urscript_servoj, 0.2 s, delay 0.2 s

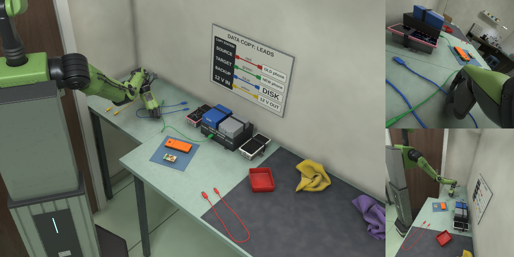R joints 30 29 44 -108 149, 394 -499 2, 0 -12 -99, -98 -19 3, 7, tips 18 32 106, 18 63 108, 6 43 74, -10 40 66. Torso joints 775. Base. Camera -1226 -241 1305, 74 -20 -65, -26 -97 1
servoj([0.5214, 0.5023, 0.7694, -1.8924, 2.5979])
rq_move(238)
set_thumb([0.018, 0.032, 0.106])
set_index([0.018, 0.063, 0.108])
set_middle([0.006, 0.043, 0.074])
set_ring([-0.010, 0.040, 0.066])
set_torso([0.775])
set_base([0.000, 0.000, 0.0000])

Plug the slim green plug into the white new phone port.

servoj([0.5563, 0.4937, 0.6731, -1.8322, 2.5981])
set_thumb([0.018, 0.031, 0.106])
set_index([0.018, 0.062, 0.108])
set_middle([0.006, 0.044, 0.075])
set_base([0.000, 0.000, 0.0006])
